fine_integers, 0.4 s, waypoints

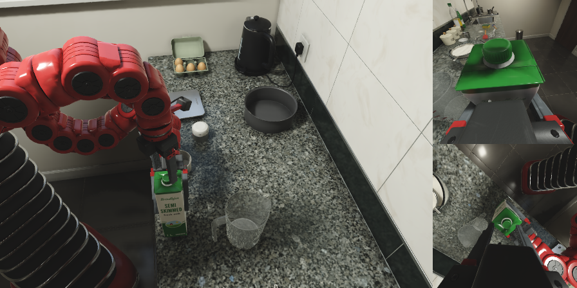R 540 259 305, 0 0 -100, -99 16 0, 48. L 551 249 160, 58 -65 -50, -74 -67 0, 67. Camera 879 -21 891, -37 54 -75, 81 58 1
53978,25944,30491,-20395,23872,7,4800,55072,24887,16013,22057,-9785,12739,6679

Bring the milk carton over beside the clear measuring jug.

54043,26038,27709,-20398,23876,6,4800,55173,24827,13514,22065,-9784,12725,5695
